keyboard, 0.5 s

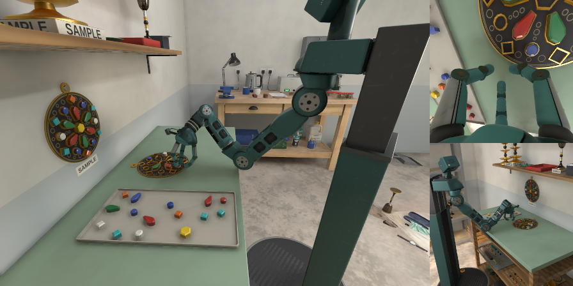R -148 422 744, -23 95 -20, 69 31 65, 33, tips 0 -24 152, 22 12 153, -21 12 152. Base. Camera 478, 0 40 92, 100 0 0

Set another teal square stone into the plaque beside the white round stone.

> d56 r1 s134 q14
